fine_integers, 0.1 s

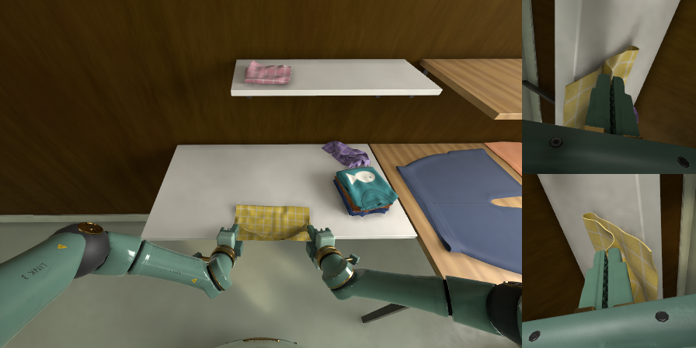R 454 -168 794, 87 14 -47, -48 -1 -88, 2. L 462 89 785, 88 -13 -46, 46 -1 89, 2. Base. Head 0 48. Camera 122 0 1444, 67 0 -74, 0 -100 0
45389,-16811,79443,-16019,14627,-8025,183,46183,8865,78521,15956,14512,8260,188,0,0,0,16,8363

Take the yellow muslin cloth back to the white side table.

45019,-17014,78300,-16021,14629,-8022,0,46138,8866,78321,15964,14515,8249,9,-20,17,-1,14,8363
